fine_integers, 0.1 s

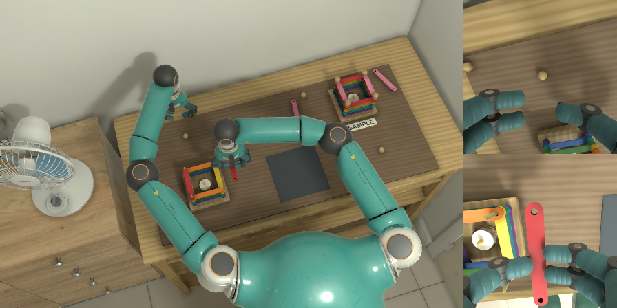R 442 170 134, 0 -1 -100, 11 -99 1, 9, tips 0 -15 129, 12 11 131, -12 11 131. L 634 328 151, 0 1 -100, -13 -99 -1, 27, tips 0 23 130, 12 -21 130, -12 -22 130. Base. Camera -195 144 1585, 42 2 -91, -11 -99 -7
44199,17034,13389,31311,1690,-62,935,0,-1511,12940,1151,1127,13079,-1152,1142,13079,63440,32792,15122,-31287,2051,23,2747,0,2308,12958,1151,-2135,13023,-1152,-2163,13023,0,0,0

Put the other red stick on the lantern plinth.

44457,19329,13790,31331,2354,23,0,0,-1143,12755,1151,834,12953,-1152,850,12954,63417,32772,15125,-31290,2053,19,2745,0,2337,12955,1152,-2145,13014,-1151,-2173,13015,5,3,-3
